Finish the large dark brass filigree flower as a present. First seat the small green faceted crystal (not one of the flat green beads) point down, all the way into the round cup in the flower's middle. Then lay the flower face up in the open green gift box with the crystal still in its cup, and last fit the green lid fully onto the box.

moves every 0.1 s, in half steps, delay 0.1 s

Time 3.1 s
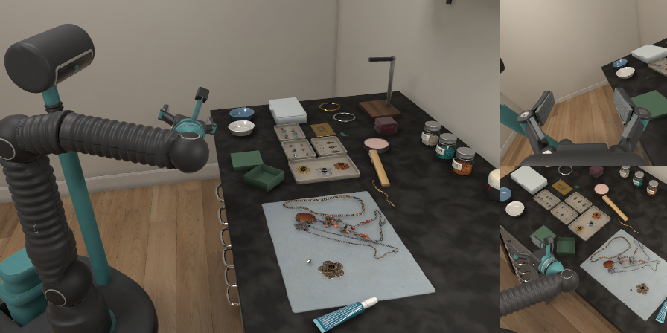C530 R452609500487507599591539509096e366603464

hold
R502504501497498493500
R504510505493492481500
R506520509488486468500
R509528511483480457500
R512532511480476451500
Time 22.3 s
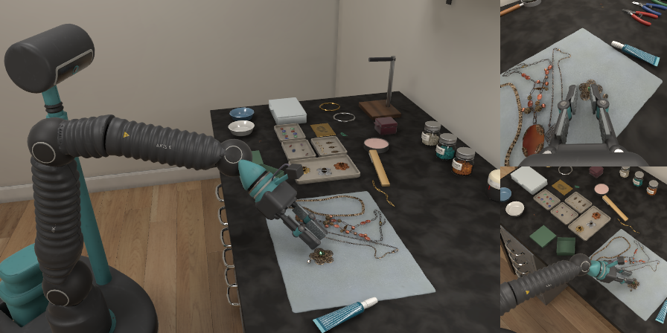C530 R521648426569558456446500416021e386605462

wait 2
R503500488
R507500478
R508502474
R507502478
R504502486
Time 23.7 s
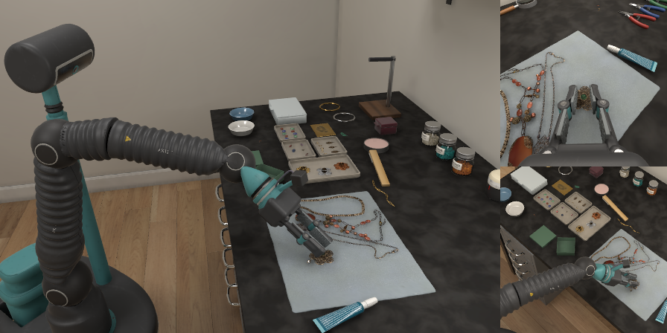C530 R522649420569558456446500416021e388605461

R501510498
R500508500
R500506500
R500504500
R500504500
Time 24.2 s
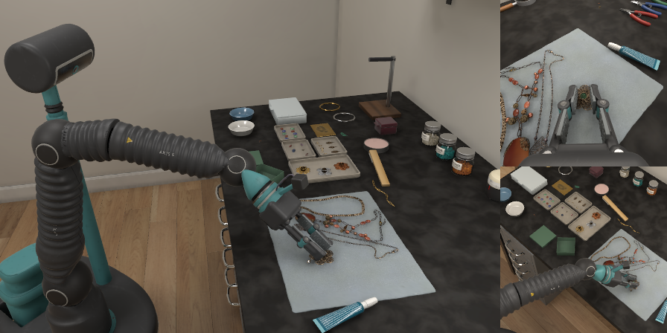C530 R523651420569558456446500416021e388606461

R500504500
hold
R500500500
hold
hold
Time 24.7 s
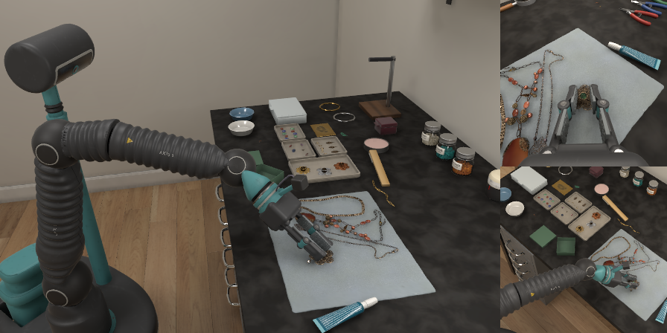C530 R523651420569558456446500416021e388606461

hold
hold
hold
R500500500500500500489
hold
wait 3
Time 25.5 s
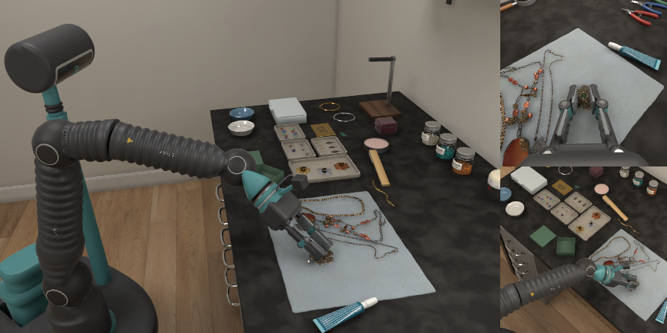C530 R523651420569558456446500416015e388606461

hold
hold
R500500500500500500495
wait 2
R498484503
R494470513
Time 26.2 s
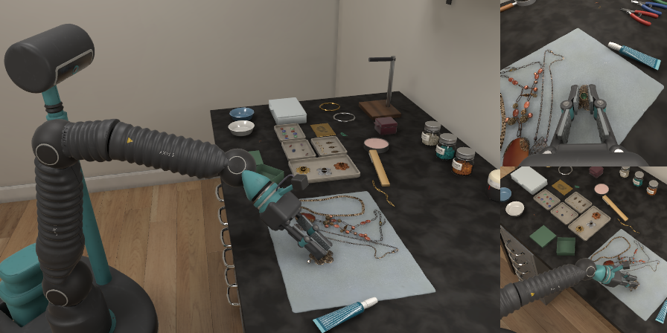C530 R523651420569558456446500416014e388606461

R487464537
R479470563
R471472587
R466474598
R466480602
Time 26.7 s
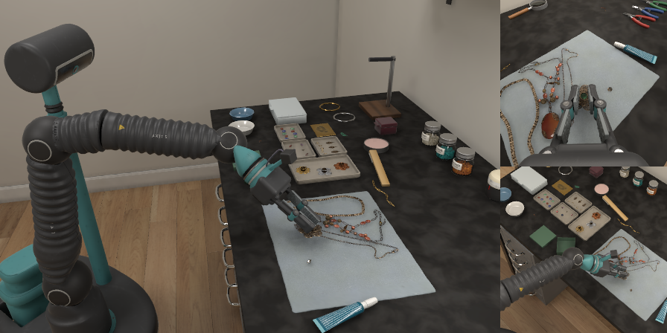C530 R518643435569557456446500416014e382604463

R465486604502498501500
R465492604502496501500
R463496605500496500500
R463502605500496500500
R463504605502494501500
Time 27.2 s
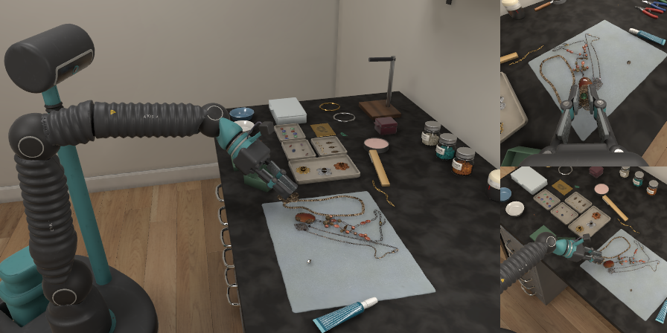C530 R508640462570557457447500415014e374603466

R465510604502494501500
R465510604502494501500
R468512599500494500500
R472510589
R478510569501496503500
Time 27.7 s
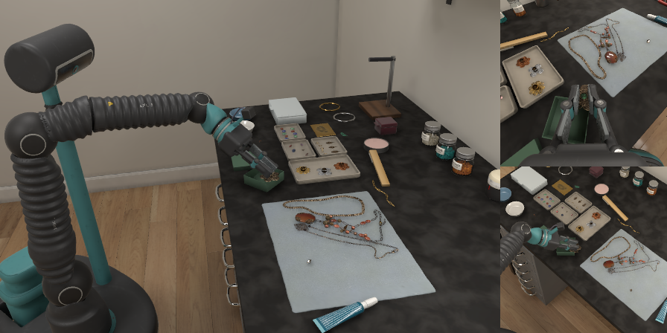C530 R499642488572557460452500413014e372603467

R483508547
R492504523
R499502509500498500500
hold
hold
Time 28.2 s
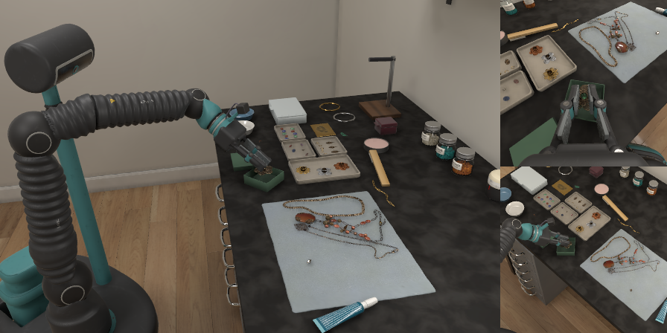C530 R497643497572558462453500412014e373603469

hold
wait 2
R498514499
R498526499
R498530499
R500526500
